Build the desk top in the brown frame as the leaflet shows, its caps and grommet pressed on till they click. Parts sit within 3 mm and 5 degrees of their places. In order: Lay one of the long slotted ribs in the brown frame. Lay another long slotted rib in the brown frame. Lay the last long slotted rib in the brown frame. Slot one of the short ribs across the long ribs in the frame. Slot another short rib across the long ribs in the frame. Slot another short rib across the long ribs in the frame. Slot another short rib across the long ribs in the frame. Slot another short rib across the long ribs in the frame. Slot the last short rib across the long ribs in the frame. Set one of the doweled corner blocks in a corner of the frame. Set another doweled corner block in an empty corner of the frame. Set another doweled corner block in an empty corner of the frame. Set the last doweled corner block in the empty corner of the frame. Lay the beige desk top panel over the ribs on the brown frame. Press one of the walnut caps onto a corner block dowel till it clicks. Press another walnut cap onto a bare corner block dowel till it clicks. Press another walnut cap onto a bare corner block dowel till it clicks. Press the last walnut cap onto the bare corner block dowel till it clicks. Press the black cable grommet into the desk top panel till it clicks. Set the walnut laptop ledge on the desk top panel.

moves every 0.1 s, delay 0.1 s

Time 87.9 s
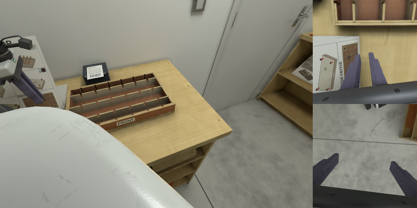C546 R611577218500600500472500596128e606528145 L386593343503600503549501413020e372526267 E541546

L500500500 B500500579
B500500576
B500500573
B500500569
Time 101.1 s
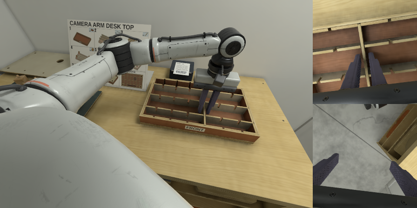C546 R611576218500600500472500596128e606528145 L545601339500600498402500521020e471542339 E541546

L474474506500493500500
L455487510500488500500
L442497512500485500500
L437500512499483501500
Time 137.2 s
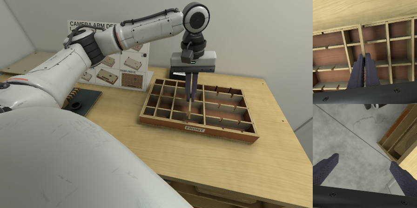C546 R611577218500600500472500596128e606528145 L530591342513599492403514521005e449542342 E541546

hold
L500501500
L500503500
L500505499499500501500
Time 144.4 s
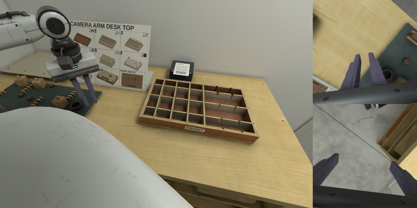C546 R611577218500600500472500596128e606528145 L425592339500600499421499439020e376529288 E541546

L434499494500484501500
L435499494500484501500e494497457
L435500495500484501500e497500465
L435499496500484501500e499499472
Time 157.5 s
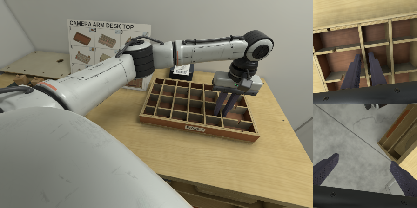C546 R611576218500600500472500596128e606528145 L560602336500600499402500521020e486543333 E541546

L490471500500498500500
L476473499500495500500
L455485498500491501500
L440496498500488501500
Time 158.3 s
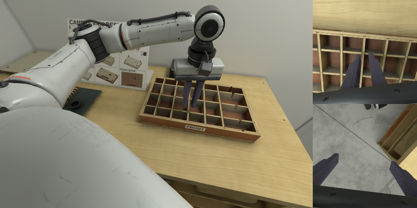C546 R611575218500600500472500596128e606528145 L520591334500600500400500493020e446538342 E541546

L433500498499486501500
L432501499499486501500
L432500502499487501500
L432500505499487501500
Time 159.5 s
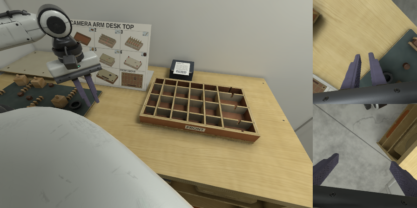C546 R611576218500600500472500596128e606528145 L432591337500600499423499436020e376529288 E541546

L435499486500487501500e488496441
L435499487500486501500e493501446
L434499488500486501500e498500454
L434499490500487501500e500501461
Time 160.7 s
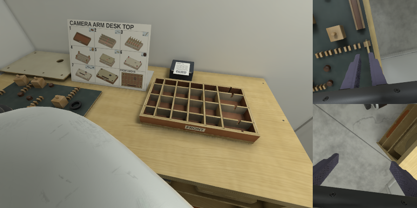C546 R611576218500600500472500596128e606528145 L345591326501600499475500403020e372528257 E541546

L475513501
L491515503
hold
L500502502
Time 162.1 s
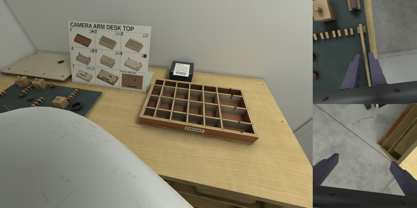C546 R611578218500600500472500596128e606528145 L339604326500600500480500402020e372534259 E541546

L500512500
hold
hold
L500500500500500500480
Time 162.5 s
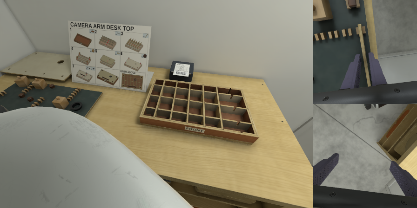C546 R611578218500600500472500596128e606528145 L339608326500600500479500402020e372535259 E541546

hold
hold
hold
hold
hold
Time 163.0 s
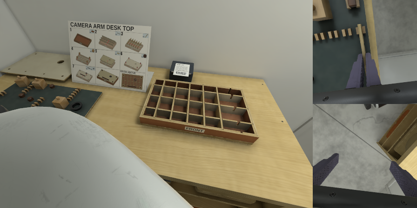C546 R611578218500600500472500596128e606528145 L339608326500600500479500402005e372535259 E541546

hold
hold
L500490500
L500478500
L500467500
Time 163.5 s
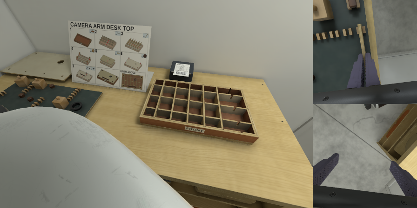C546 R611578218500600500472500596128e606528145 L339603326500600500479500402005e372533259 E541546

L503462500
L518468500500503500500
L535478501499507499500
L550489501499510499500
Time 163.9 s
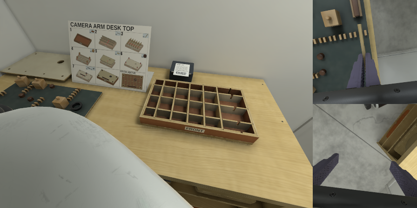C546 R611578218500600500472500596128e606528145 L347590326500600500474500403005e373527256 E541546

L561497502499511499500
L565500503499512498500
L566500503499513497500
L566500504500513497500e499503507
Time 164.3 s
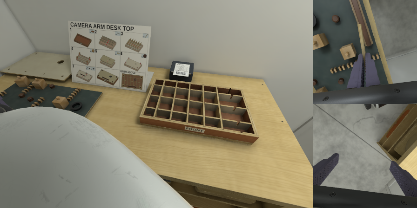C546 R611578218500600500472500596128e606528145 L374589327501600499457499410005e373526253 E541546

L566500506500513498500e498503515
L566500507499513498500e497502522
L566500508499513498500e498502532
L566500509500513497500
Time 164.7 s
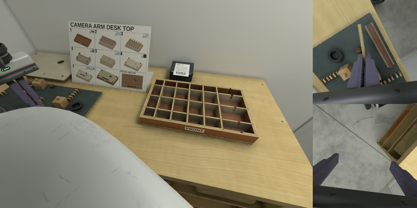C546 R611578218500600500472500596128e606528145 L403588330502600498440499420005e372527263 E541546

L566500510500512497500
L565500511500512498500
L565500512500512498500e511506558
L565500511500512497500e516510559
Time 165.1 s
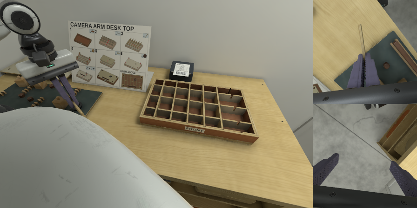C546 R611578218500600500472500596128e606528145 L432588335504600497426500432005e375528285 E541546

L565499510500512497500
L565499505500512498500
L565500501500512498500
L565500497500512498500
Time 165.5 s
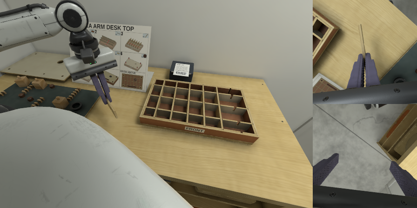C546 R611578218500600500472500596128e606528145 L461588337505600495415502447005e388533312 E541546

L565499493501512498500
L565499490501512497500
L565499489500513497500e556510538
L565499491500513497500e560507532
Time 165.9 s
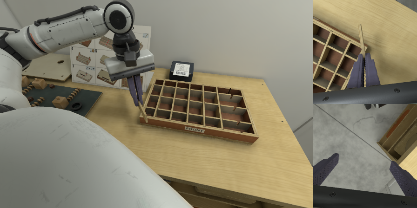C546 R611578218500600500472500596128e606528145 L489588333507600494407505464005e412539332 E541546

L565499494501512498500e561506526
L565500496501512498500
L566500499501513497500
L566500501500513497500
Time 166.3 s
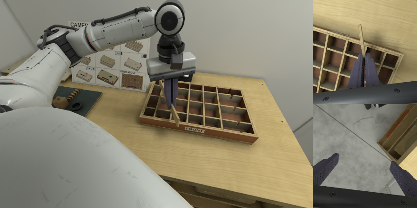C546 R611578218500600500472500596128e606528145 L518588331508599493402507483005e441541342 E541546

L565500502500512497500
L566499503501512497500
L566499503502513497500
L566500503502513497500
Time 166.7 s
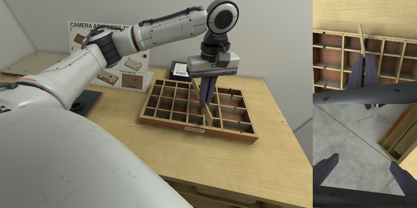C546 R611578218500600500472500596128e606528145 L547588332509599492400509502005e469541340 E541546

L564500503501512496500e555490481
L558502503501511496500
L549505503502510497500
L530511502
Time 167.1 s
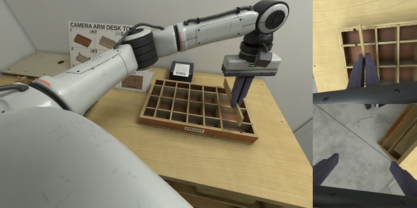C546 R611578218500600500472500596128e606528145 L573589332511599491403513519005e492537330 E541546

L511515503
L502512503
hold
hold
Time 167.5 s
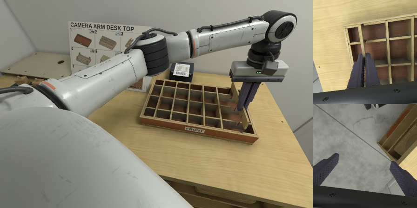C546 R611578218500600500472500596128e606529145 L576593333512599492403513520005e494539328 E541546

hold
hold
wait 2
L499501499500501500500
L499503498
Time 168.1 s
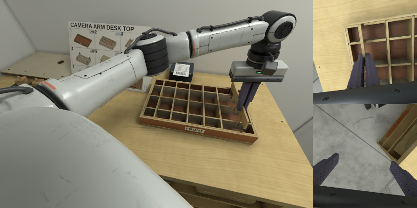C546 R611578218500600500472500596128e606529145 L575593333512599492403513520005e494539328 E541546

L500504498499501499500
L500504499
L499503499499500500500
L497503500499499501500
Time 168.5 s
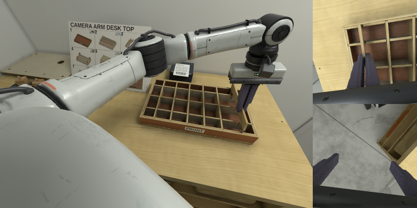C546 R611578218500600500472500596128e606529145 L575594332513599492403514521005e493540329 E541546

L496503500498498501500
hold
L498502500498499501500
L501502500500499503500
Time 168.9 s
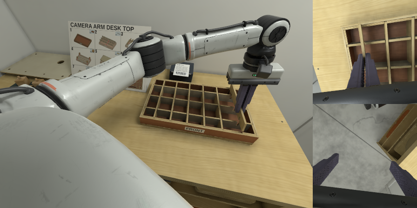C546 R611578218500600500472500596128e606529145 L574595332513599490403514520005e492541329 E541546

L502503501501499504500
L503503502502500503500
L502503503
L501502502501500499500
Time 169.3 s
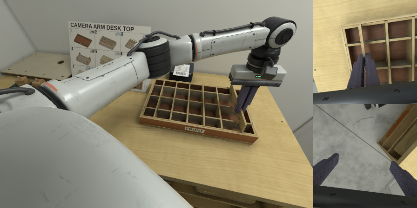C546 R611578218500600500472500596128e606529145 L575596333508599493402510520005e496540327 E541546

L501503502501500497500
L501503502501500497500
L501502502501500498500
L500502503501501498500
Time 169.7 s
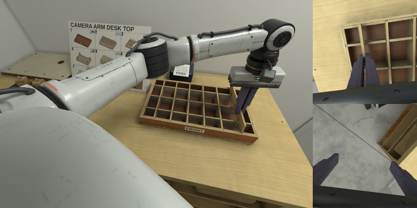C546 R611578218500600500472500596128e606529145 L575597333510599494403511520005e495541328 E541546

L498502503501502498500
L497501503
L497501503501502500500
L498502502501501503500
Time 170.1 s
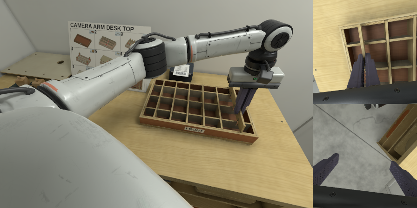C546 R611578218500600500472500596128e606529145 L575597333511599495403512521005e493541328 E541546

L499503501502501505500
L500505500502500506500
L500506500502500505500
L500505500501501504500
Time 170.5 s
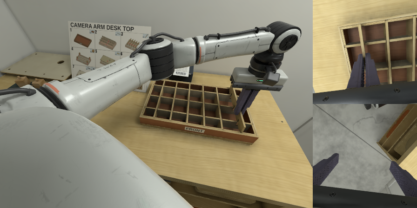C546 R611578218500600500472500596128e606529145 L575599332504600497402504521005e499540325 E541546

L500505500501501503500
L500506500501500503500
L500506499
L499504499
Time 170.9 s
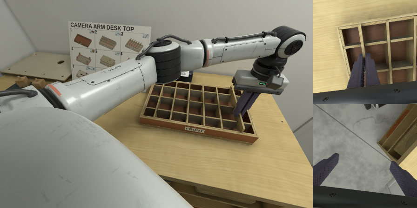C546 R611578218500600500472500596128e606529145 L575602332500600497402500521005e502540322 E541546

L500503500
L500503502501501500500
L500504502
L500505501
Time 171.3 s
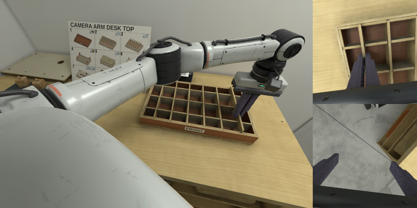C546 R611578218500600500472500596128e606529145 L575603332500600498402500521005e502541322 E541546

L500506501
L500506501
L500506500
L500507500
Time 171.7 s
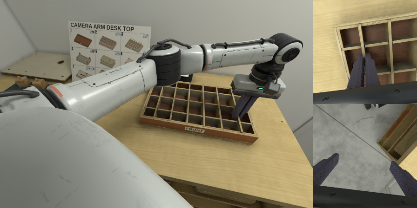C546 R611578218500600500472500596128e606529145 L576605332500600499402500521005e501542322 E541546

L500506500
L500504500
hold
hold
L500500500500500500500
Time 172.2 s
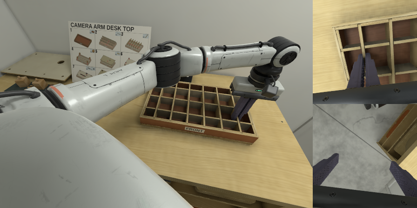C546 R611578218500600500472500596128e606529145 L576607332500600499402500521005e502543322 E541546

hold
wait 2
L500500500500500500515
hold
hold
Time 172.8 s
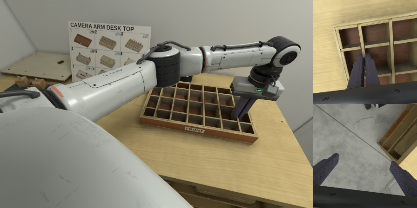C546 R611578218500600500472500596128e606529145 L575607332500600499402500521006e501543322 E541546

hold
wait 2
L500497500
L500489500499500500500
L497480500499500500518
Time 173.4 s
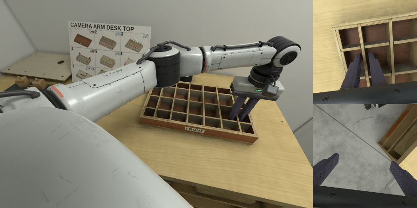C546 R611578218500600500472500596128e606529145 L575606332500600499402500521020e501542322 E541546

L491472501
L480472503
L462483505
L446494508e447505533
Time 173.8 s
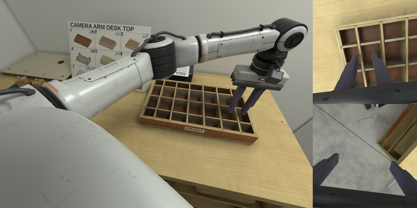C546 R611578218500600500472500596128e606529145 L569594333500600498402501521038e492539330 E541546

L438499509e441506530
L436499508e438505524
L436498507500500501500
L435498508
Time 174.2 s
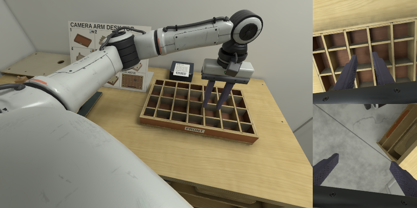C546 R611578218500600500472500596128e606528145 L538593337501600499402501521038e465541341 E541546

L435499508
L436499508
L436499508
L435499509
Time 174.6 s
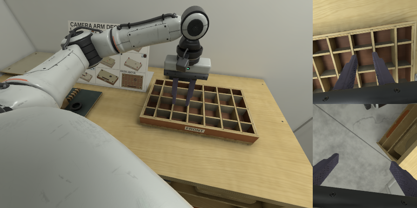C546 R611578218500600500472500596128e606528145 L514592340501600500402501521038e437542341 E541546

L435499508
L435498508
L436498509
L436499509
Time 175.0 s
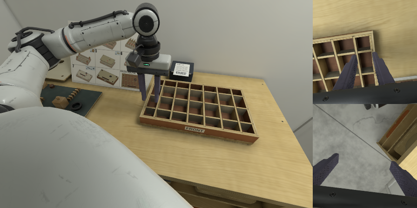C546 R611578218500600500472500596128e606528145 L485591344501600499402501521038e409539331 E541546

L436498508
L436498508
L436498508
L436498508
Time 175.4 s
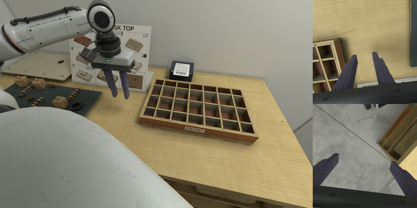C546 R611578218500600500472500596128e606528145 L457590348501600499402501521038e388532312 E541546

L436498509500499501500e472489457
L436498509e479492461
L437498509e483494464
L436498508e488496470
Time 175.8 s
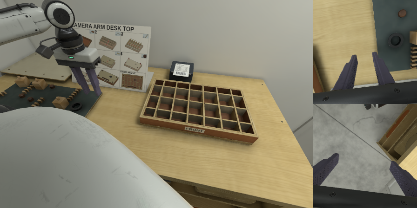C546 R611578218500600500472500596128e606528145 L428590352501600499402501520038e378528294 E541546

L436498508e491496474
L439499508e494496480
L445501507e496498486
L457505506e498499492
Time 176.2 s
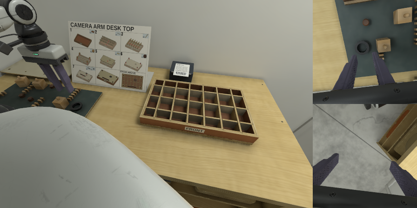C546 R611578218500600500472500596128e606528145 L401589355501600499402501520038e375527285 E541546

L476512504e499500496
L492515502e499502497
L498509501
L500502500
